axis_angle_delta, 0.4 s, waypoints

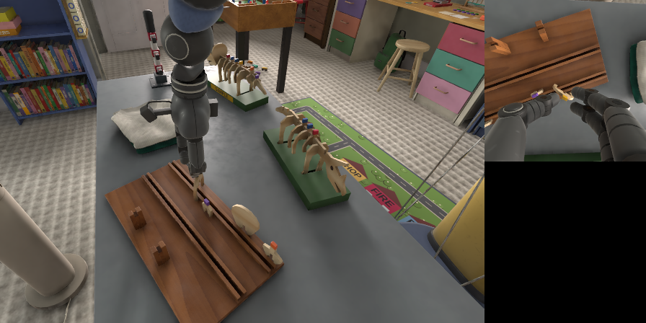R 923 -112 111, 7 -7 -99, 9 -99 8, 19, tips 0 -22 176, 15 20 178, -15 20 178. Camera 913 324 500, -17 -72 -67, -98 21 2

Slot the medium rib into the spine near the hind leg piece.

position: -0.1 0.0 -2.3; rotation: 0.37 -0.15 0.92 1.1; gripper: 1.3; thumb: 0.0 0.4 0.0; index: 0.0 -0.2 0.0; middle: 0.0 -0.2 0.0
